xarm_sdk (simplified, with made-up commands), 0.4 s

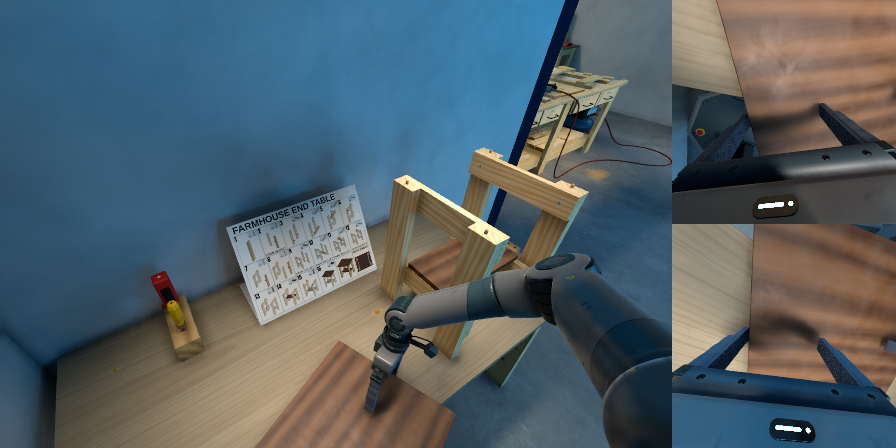R 510 -278 33, -14 18 -97, -59 78 23, 128. L 316 -23 28, 13 -17 -98, 59 -78 22, 128. Base. Head -18 37. Camera 140 -29 923, 75 -24 -61, -31 -95 0
right.set_servo_cartesian([510.1, -278.2, 32.6, 166.8, 0.0, -143.0])
right.set_gripper_position(850)
left.set_servo_cartesian([316.2, -23.5, 27.8, 167.5, 0.0, 37.0])
left.set_gripper_position(850)
base.move(0.0, 0.0, 0.0)
head.move(-17.9, 37.4)

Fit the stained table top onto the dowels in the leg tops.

right.set_servo_cartesian([515.6, -285.7, 52.7, 166.8, 0.0, -143.0])
left.set_servo_cartesian([311.2, -16.9, 50.7, 167.6, 0.1, 37.0])
base.move(0.0, 0.1, 0.0)
head.move(-17.8, 37.5)
